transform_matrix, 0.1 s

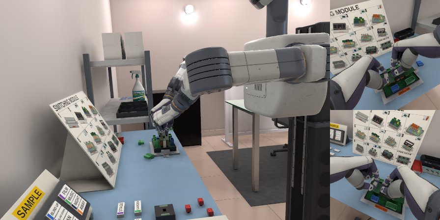R 469 -135 91, -8 50 -86, 100 2 -8, 0, tips 16 39 124, 17 49 125, 6 44 66, -10 42 59, -21 41 54. L 466 -103 88, -3 -43 -90, -100 9 0, 0, tips 15 -37 124, 16 -58 126, 7 -45 63, -10 -42 57, -22 -41 51. Base. Camera 560 860 351, -11 -98 -18, -99 12 -6
right matrix: 0.017 0.997 -0.078 0.469 0.863 0.024 0.505 -0.135 0.505 -0.076 -0.860 0.091; gripper: 0.000; thumb: 0.016 0.039 0.124; index: 0.017 0.049 0.125; middle: 0.006 0.044 0.066; ring: -0.010 0.042 0.059; little: -0.021 0.041 0.054
left matrix: -0.083 -0.996 -0.035 0.466 -0.898 0.090 -0.432 -0.103 0.433 -0.005 -0.901 0.088; gripper: 0.000; thumb: 0.015 -0.037 0.124; index: 0.016 -0.058 0.126; middle: 0.007 -0.045 0.063; ring: -0.010 -0.042 0.057; little: -0.022 -0.041 0.051
base: 0.000 0.000 0.000

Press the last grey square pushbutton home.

right matrix: 0.026 0.996 -0.089 0.468 0.867 0.022 0.497 -0.135 0.497 -0.090 -0.863 0.081; thumb: 0.016 0.046 0.122; index: 0.018 0.045 0.123; middle: 0.006 0.044 0.067; ring: -0.010 0.042 0.060; little: -0.021 0.040 0.054
left matrix: -0.080 -0.996 -0.038 0.467 -0.899 0.089 -0.429 -0.102 0.431 0.000 -0.902 0.086; thumb: 0.019 -0.069 0.107; index: 0.023 -0.023 0.106; ring: -0.011 -0.041 0.057; little: -0.021 -0.041 0.051
